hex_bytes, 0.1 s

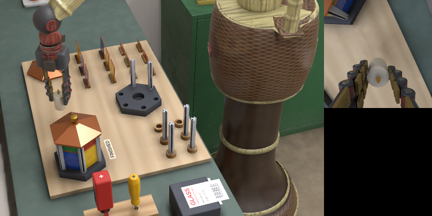R -329 1072 1330, -1 100 0, -99 -1 13, 36. Base. Camera 2111, 0 65 76, 100 0 0

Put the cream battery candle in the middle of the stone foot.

79A7477A8800800800C2C800800800
